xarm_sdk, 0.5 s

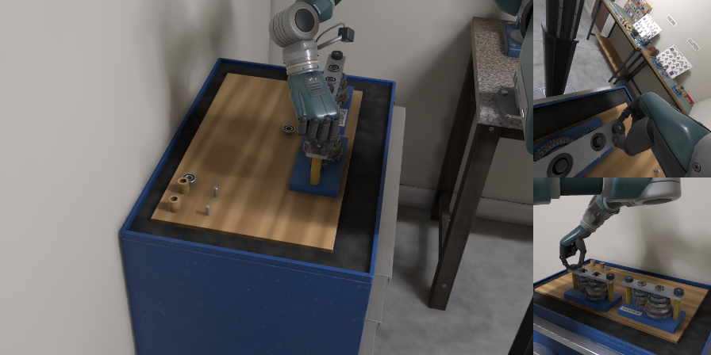R 420 -46 122, -1 0 -100, -58 81 1, 13, tips 14 27 124, 17 66 125, 6 45 63, -10 43 56, -22 42 51. Base. Camera 334 949 831, 14 -77 -62, -98 -21 3
arm.set_servo_cartesian([420.2, -46.4, 121.8, 179.6, -0.2, -144.5])
arm.set_gripper_position(115)
arm.move_thumb(14.4, 27.2, 124.0)
arm.move_index(16.9, 65.6, 125.2)
arm.move_middle(6.4, 44.8, 62.8)
arm.move_ring(-9.9, 42.7, 55.6)
arm.move_little(-21.9, 41.6, 51.1)
base.move(0.0, 0.0, 0.0)

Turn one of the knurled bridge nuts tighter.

arm.set_servo_cartesian([419.8, -46.8, 122.0, 179.6, -0.2, -144.6])
arm.set_gripper_position(184)
arm.move_thumb(14.6, 21.4, 124.0)
arm.move_index(14.9, 70.6, 125.2)
arm.move_middle(6.3, 44.1, 69.8)
arm.move_ring(-9.9, 41.7, 60.7)
arm.move_little(-21.5, 40.2, 56.1)
base.move(-0.1, -0.1, 0.0)
